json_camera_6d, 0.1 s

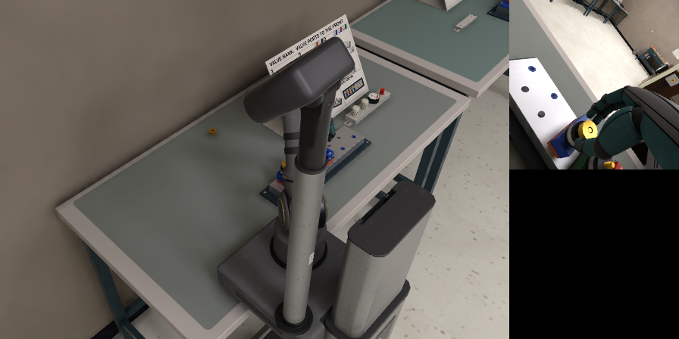R 204 -106 1577, 0 70 72, 87 35 -35, 31, tips 14 19 104, 20 62 105, 6 62 105. Base. Camera 1173, 0 -70 -71
{"arm": {"position": [0.204, -0.106, 1.577], "rotation": [0.493, -0.626, 0.605, 0.870, 0.351, -0.345], "gripper": 0.031, "thumb": [0.014, 0.019, 0.104], "index": [0.020, 0.062, 0.105], "middle": [0.006, 0.062, 0.105]}, "base": [0.000, 0.000, 0.000]}

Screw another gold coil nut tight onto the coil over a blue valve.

{"arm": {"position": [0.205, -0.103, 1.578], "rotation": [0.309, -0.678, 0.667, 0.951, 0.218, -0.219], "gripper": 0.031, "thumb": [0.013, 0.018, 0.104], "index": [0.020, 0.061, 0.105], "middle": [0.006, 0.061, 0.105]}, "base": [0.000, 0.000, 0.000]}
